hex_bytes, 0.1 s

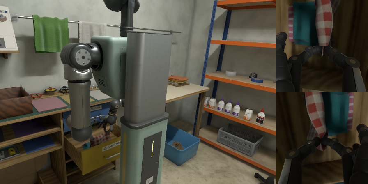R -203 718 1269, -26 96 -5, -65 -14 74, 0, tips 0 -12 144, 23 78 145, 0 7 144, -23 77 145. L -298 732 1177, 22 91 35, 66 13 -74, 1, tips 0 12 144, 23 -77 146, 0 -7 144, -23 -87 141. Base. Camera 1286, 2 29 96, 100 -6 0

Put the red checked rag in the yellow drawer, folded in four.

7FA835824800800800FFF8008008008008008008008008008008008007ED7CE824800800800FFF800800800800800800800800800800800800800800800
